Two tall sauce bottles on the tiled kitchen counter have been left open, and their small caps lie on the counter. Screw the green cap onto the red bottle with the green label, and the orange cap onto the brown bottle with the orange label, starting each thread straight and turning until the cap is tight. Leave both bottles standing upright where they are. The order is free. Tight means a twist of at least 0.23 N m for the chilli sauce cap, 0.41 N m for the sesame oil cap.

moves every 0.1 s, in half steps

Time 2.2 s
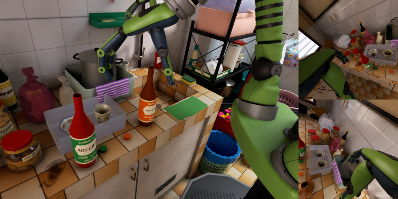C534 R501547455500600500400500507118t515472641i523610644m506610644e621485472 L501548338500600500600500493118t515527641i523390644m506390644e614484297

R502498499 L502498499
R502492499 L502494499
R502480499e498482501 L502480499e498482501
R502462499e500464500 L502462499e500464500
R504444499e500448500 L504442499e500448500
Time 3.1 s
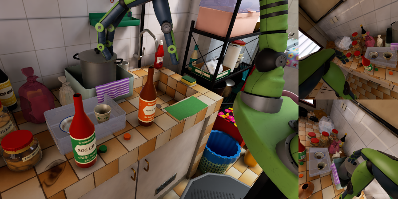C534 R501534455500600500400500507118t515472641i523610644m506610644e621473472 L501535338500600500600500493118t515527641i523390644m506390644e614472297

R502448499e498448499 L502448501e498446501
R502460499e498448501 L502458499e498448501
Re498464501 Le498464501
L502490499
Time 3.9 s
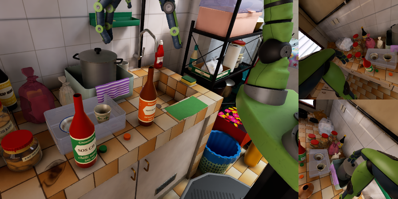C534 R501526455500600500400500507118t515472641i523610644m506610644e621464472 L501528338500600500600500493118t515527641i523390644m506390644e614463297

R497520482t500503501i500497500m500497500 L499506498
R488546462500502500500t500508502i500491500m500491500 L493516496502498501500
R477580436500506500500t500510502i500488500m500488500 L488530493509496502500
R470602419501510502500t500510503i500488500m500488500 L483540490514494505500
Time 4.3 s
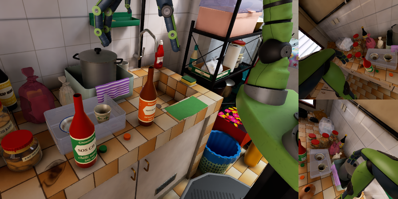C534 R499533451500600500400500509106t515480643i523601644m506602644e617464470 L500530338500600501600500494118t515527641i523390644m506390644e613463297

R467614407501512502500t500511501i500488500m500488500 L478548489520492507500
R466620404501514502500t500509500i500488500m500488500 L476554486523490508500
R465622402501516502500t500506499i500489500m500488500 L476558486529490509500
R465622402501518502500t500505500i500495500m500495500 L475560484532488510500
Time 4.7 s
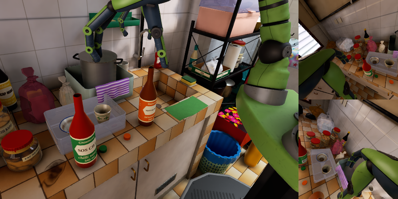C534 R493553435500600500401500517081t515490646i523586644m506586644e605467462 L495539337495599514600505499118t515527641i523390644m506390644e611464296

R465624402501518502500t500503497i500497500m500496500 L476558486534488512500
R465622402501518504500t500508499 L476558486534486512500
R464622404501518504500t500500501i500496500m500497500 L476558486534486512500
R466620405501518504500t500513504i499488499m500494499 L476558486534486512500
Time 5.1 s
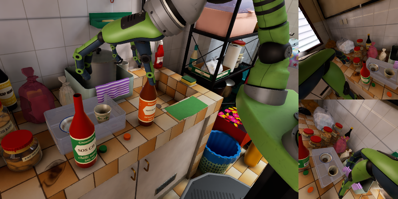C534 R487574418499600501404499527072t515496644i523582644m506582644e590472446 L490549335488594532599510508118t515527641i523390644m506390644e608465294

R469608415501516502500t500504500i500501500m500501500 L480554487530488511500
R472594425501514502500t500511501i500495499m500498499 L482548488525488510500
R476586432501514502500t500497498i501506500m500503500 L485542490521490509500
R474592426499514504500 L483542492521490509500
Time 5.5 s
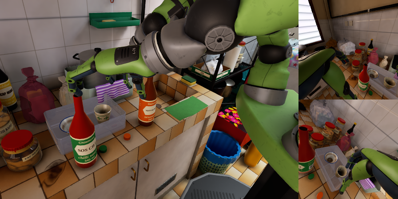C534 R481591404499600501407498536060t515504646i523577643m506580643e579482429 L486557334479587546598514517118t515527641i523390644m506390644e604469289

R470604419499514504500 L481544493522492506500
R466614410501514502500 L481546493522492506500
R465618408501514502500e439610411 L481542493520492507500
R468610413501512502500 L484538494516494506500
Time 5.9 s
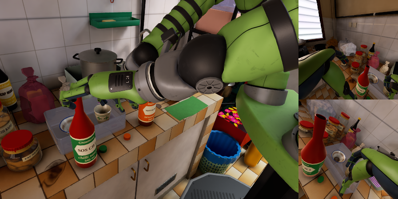C534 R476610390498600502410497543067t515500645i523582643m506582643e570496413 L482565333474579555596515523118t515527641i523390644m506390644e598476279

R473600422499510502500 L486534495512496505500
R477580438 L489528499507498502500
R483564453 L491522498
R490538472 L494514502
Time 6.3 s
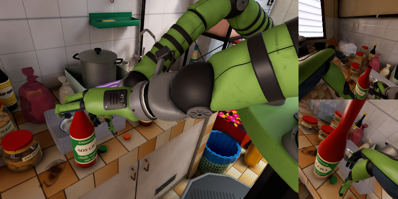C534 R471625378498600502412497547067t515500645i523582643m506582643e563512403 L479570332471576559595516526118t515527641i523390644m506390644e594481274

hold
hold
hold
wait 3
R503496503 L505496503
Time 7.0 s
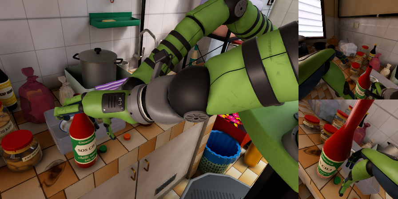C534 R470628376497600501412497547067t515500645i523582643m506582643e563515402 L479571332471576559595516526118t515527641i523390644m506390644e593482273

L505494503
hold
hold
hold
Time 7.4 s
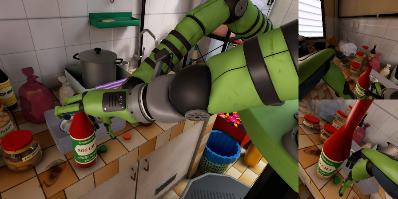C534 R471627376497600501412497547067t515500645i523582643m506582643e563514402 L479571332471576559595516526118t515527641i523390644m506390644e593482274

R501516502t500502500i500498500m500498500
R499536502t500505501i500495501m500495501
R499564504t500505501
R497578505501502502500t500505501i500495500m500495500
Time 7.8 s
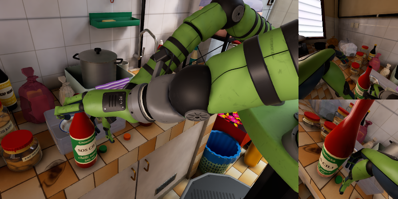C534 R470634376497600501412497547058t515505646i523577644m506577644e562518401 L479571332471576558595516526118t515527641i523390644m506390644e593482274

R499582504t500504500i500494499m500494499
R499574502t500504500i500494499
R501562502500500500500t499504500i500495500m500495500
R501550504t499505500i500496500m500496500
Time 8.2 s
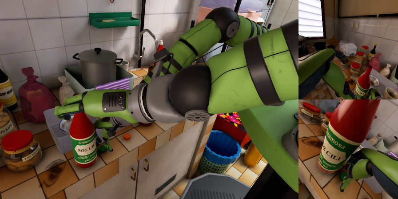C534 R469647376497600502412496548045t515510646i523570644m506570643e560528397 L479571332471576558595516526118t515527641i523390644m506390644e593482274

R502530501t500505500i500496500m500496500
Rt500505500i500495500m500496500
Rt500505500i500496500m500496500
Rt500505500i500496500m500496500
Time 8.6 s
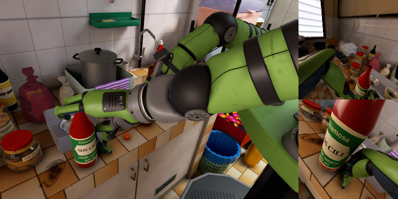C534 R470650376497600502412496548032t515518647i523565644m506565643e559531396 L479571332471576559595516526118t515527641i523390644m506390644e593482274

Rt500505500i500496500m500496500
Rt499500500i499500500m500496500
Rt500501500i499500500m500501500
Rt500506501i499496499m500500499
Rt501512501i499493498m500498499
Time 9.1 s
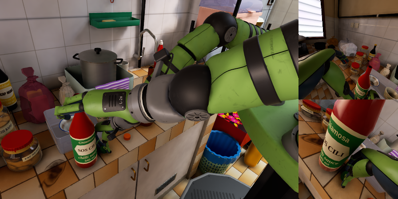C534 R470650376497600502412496548029t515520647i523564644m506564643e559531396 L479571332471576559595516526118t515527641i523390644m506390644e593482274

R503494503500498500500t501514501i499491498m500496499 L501500504501498502500
R505470505500492500500t501512500 L500510506505498503500
R512442507500480500500m500496499e510442520 L496524509509496504500
R530408513500466500500t501512500i499491497e526398528 L491540513516494504500
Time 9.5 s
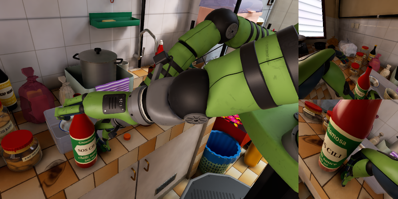C534 R470646377497600502410496544026t515522647i523564644m506563643e560527397 L478573332470574560595516528118t515527641i523390644m506390644e592484272

R549388520500452500500e544368534 L488552516520492507500
R563378527500442500500t501513500i499491497e558356538 L485564523527488509500
R564374529500436500500 L485570523534486512500
R549376520499432498500m500496498 L486572526539484512500
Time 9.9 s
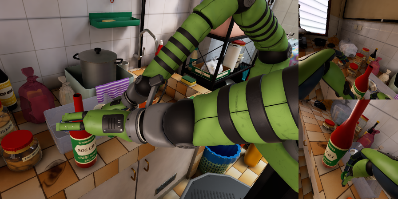C534 R478627380496600501401496515026t515522647i523563644m506563643e569504403 L475582336463564568592516535118t515527641i523390644m506390644e583496265

R530376511499430498500 L488572526539484514500
R508384500499434498500 L490566525537484513500e452640443
R495392497500440500500 L492560525534486512500e458636453
R486398493500444500500 L494554522532488510500
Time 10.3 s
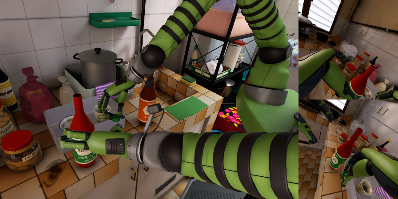C534 R482608380496600500403496476026t515522647i523563644m506563643e571490424 L472593340452545576587514547118t515527641i523390644m506390644e575518255

R481400493500446500500 L494552522532488510500
R477398490499444498500 L494554524532488510500
R470396487499444498500 L493556527532486512500
R462390483498440499500 L493558527532486512500
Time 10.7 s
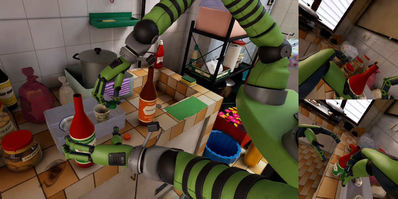C534 R478591378496600500415497447026t515522647i523563644m506563643e566495450 L470601344445528579583510555118t515527641i523390644m506390644e570539251

R455386477498438499500 L493560529532486510500
R445394471498438499500 L495556526529488509500
R437404465498442499500 L495552526525490508500
R434434464498452499500 L496542522520492507500
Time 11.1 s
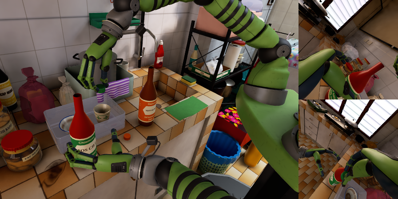C534 R469573373497600499439497421026t515522647i523563644m506563643e557510457 L468610348438511578578504562118t515527641i523390644m506390644e567561252

R438464463498462499500 L497534519514494507500
R443488466499468498500 L496528518512494505500
R451508470500474500500 L498526517509496504500
R458522476500478500500 L498526517509496504500
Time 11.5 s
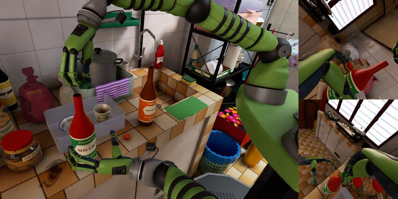C534 R459569367499600497457497410026t515522647i523563644m506563643e549524439 L467616351435503576576501565118t515527641i523390644m506390644e565572255

R473526484501484502500 L499518513507498502500
L500510508
hold
L503498503
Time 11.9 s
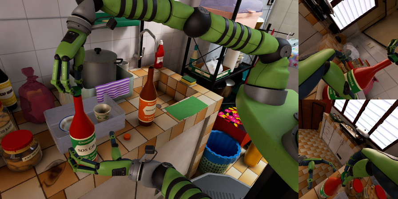C534 R455573364499600497464497407026t515522647i523563644m506563643e548532426 L467618353434500575575500566118t515527641i523390644m506390644e565576257

hold
hold
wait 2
R507498504
hold
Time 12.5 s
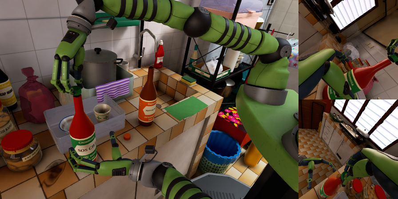C534 R455573364498600498464497407026t515522647i523563644m506563643e548532427 L467618353434500576576500566118t515527641i523390644m506390644e565576257

hold
hold
L486498518t500499500i500501500m500501500
Rt502513500m500497500 L469498537t500496502i500505500m500505500
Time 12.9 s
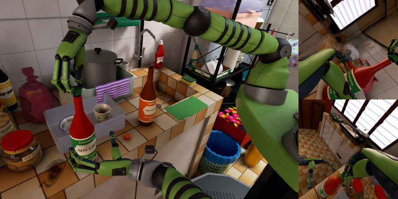C534 R455573364498600498464497407026t515522647i523563644m506563643e548531428 L466618353434500575575500566118t515527641i523390644m506390644e564576257

L452498560t500495502
L445498566t500491501i500505500m500505500
L451498563t500495501i500505500m500505500
L460498550500498500500t500496500i500505500m500505500
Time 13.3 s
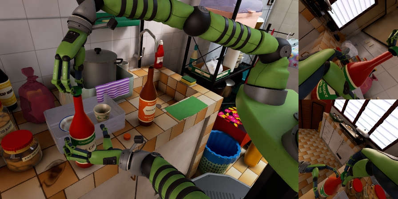C534 R455573365498600498464497407026t515522647i523563644m506563644e548531428 L458618363435500576576500565107t515518643i523397644m506397644e557578267

L475498531t500496502i500505500m500505500
Lt500494502i500505500m500505500
Lt500497501i500505500m500505500
Lt500501498i500505500m500505500
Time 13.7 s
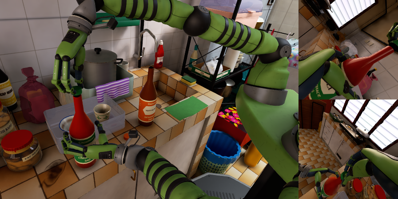C534 R455573364498600498464497407026t515522647i523563644m506563644e548531428 L454618367434500575575500566095t516514645i523404644m506403644e554579271

Lt499501500i500505500m500505500
Lt499498500i500505500m500505500
Lt500494499i500505500m500505500
Li500505500m500505500
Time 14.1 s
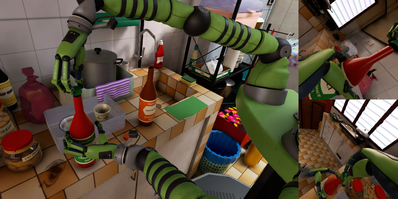C534 R455573364498600498464497407026t515522647i523563644m506563644e548531428 L454618367434500575575500566089t515514646i523410644m506410644e554579271

Li500505500m500505500
Lt500500499i500501500m500501500
Lt500492504i500505500m500502500
Lt501484506i499510499m500505499
Lt501478506i499513499m500507499
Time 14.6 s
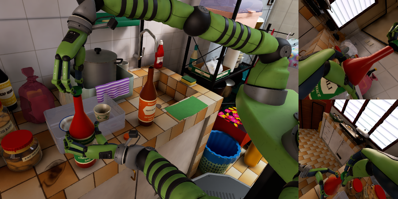C534 R455573364498600498464497407026t515522647i523563644m506563644e548531428 L454618367434500575575500566084t515510645i523412644m506411644e554579271

Li499513499m500507499
Li499514499m500508499
Lt500483503
hold
R505500503
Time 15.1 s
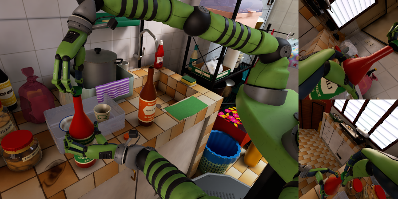C534 R455573364498600498464497407026t515522647i523563644m506563644e548531428 L454618367434500575575500566083t515510644i523412644m506412644e554579271

R505502503
R503504503
R503508503
R503510503
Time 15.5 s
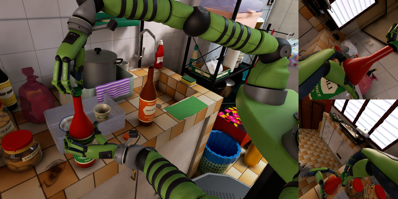C534 R455574365498600498464497407026t515522647i523563644m506563644e548532428 L454618367434500575575500566083t515510644i523412644m506412644e554579271

R505512503
R505512503
R505512503
R503512503
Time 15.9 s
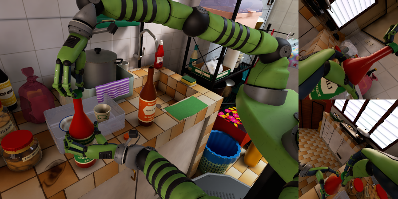C534 R455576365498600498464497407026t515522647i523563644m506563644e548532430 L454618367434500575575500566083t515510644i523412644m506412644e554579271

R503512503
R505510503
R505506503
Rm500496498
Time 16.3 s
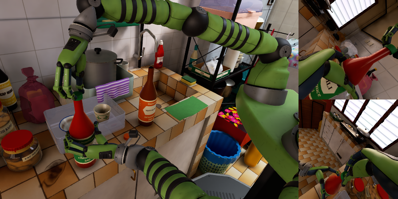C534 R455578365498600498463497407026t515522647i523563644m506563644e548533431 L454618367434500575575500566083t514510644i523412644m506412644e554579271

hold
hold
R504500501500516500500
R504500499500534500500
R506500498500558500500
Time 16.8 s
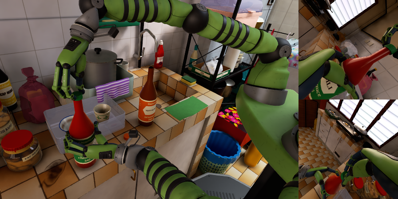C534 R455578365498600498453497412026t515522647i523563644m506563643e548530434 L454618367434500575575500566083t515510644i523412644m506412644e554579271

R508500500498576501500
R508500498498586501500
R508502498498592501500
R505502497500594500500
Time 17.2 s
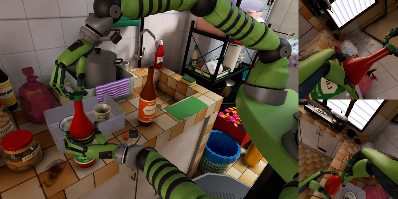C534 R455578364498600499417497444026t514522647i523563644m506563644e553516438 L454618367434500575575500566083t514510644i523412644m506412644e554579271

R505502497500598500500
R505502497500600500500
R503500497500606500500
R503500495502610501500
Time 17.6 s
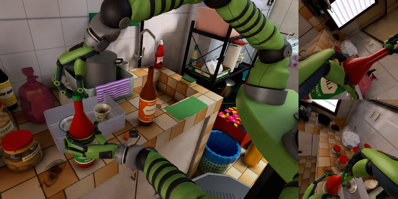C534 R456578364498600499400498500026t514522647i523563644m506564644e560506423 L454618367434500575575500566083t514510644i523412644m506412644e554579271

R501500496502604501500
R501500496504590501500
R501500498502578501500
R503500497502560499500
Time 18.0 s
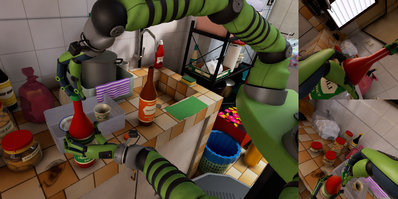C534 R455578363498600501413498550026t515522647i523563644m506563643e561515405 L454618367434500575575500566083t515510644i523412644m506412644e554579271

R506500498502538499500 L502498501
hold
hold
Rt502510500i499493498
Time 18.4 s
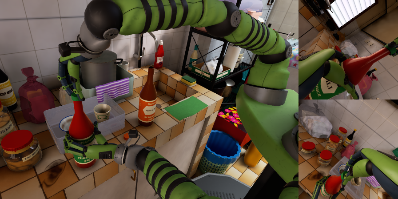C534 R455578363498600502420498559026t515522647i523563644m506563643e560524399 L454618367434500575575500566083t514510644i523412644m506412644e554579271

R504500501t502508500i499495498m500497499
hold
Rt502509500i499494498
R504500501500498500500t501505500i500497499m500498499
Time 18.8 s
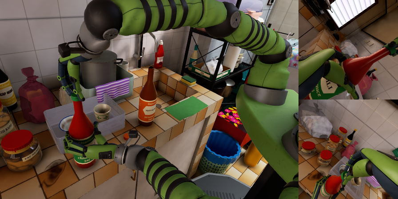C534 R455578363499600502420498559027t515522647i523564644m506564644e560524399 L454618367434500575575500566083t515510644i523412644m506411644e554579271

R505500503500496500500t500501500i500499500m500499500 Lt501483504
R505500503500492500500t500499500i500501500m500501500
R505500503498488501500t500498500i500501500m500501500
R503502505498474501500t500498500i500502500m500502500
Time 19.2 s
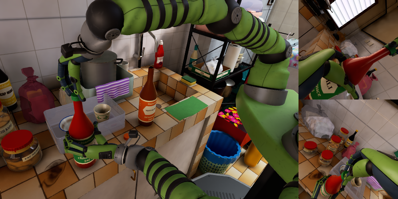C534 R455578363498600502417498555030t515520647i524566644m506565644e560522400 L454618367434500575575500566083t515509645i523412644m506411644e554579271

R504502507498448499500t500497500i500502500m500503500
R504500507499424498500t500492500i499505500m500506500
R505500509499404498500t500491500i499503500m500504500
R502498508498394499500t500495500m500501500e483462616
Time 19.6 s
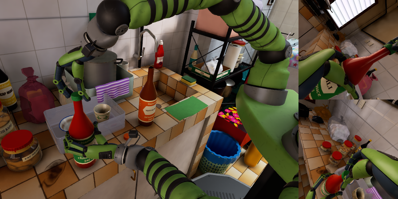C534 R456579363499600502401499515044t514512647i523570644m506571644e561510411 L454618367434500575575500566083t515509645i523412644m506411644e554579271

R502500508498392499500t500499500e470494622 L502498501
R500498506498396499500
R500498506498400501500
R498496507498404501500
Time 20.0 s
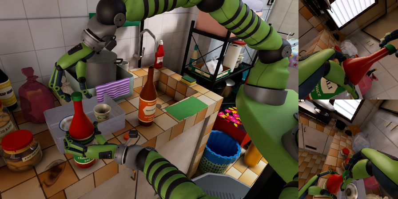C534 R456580364500600501410500456043t514511647i523570644m506570644e556510429 L454618367434500575575500566083t515509645i523412644m506411644e554579271

R496496507498406501500
R496498507498414499500
R495498505498424499500 Lt501485503
R497500505498430499500
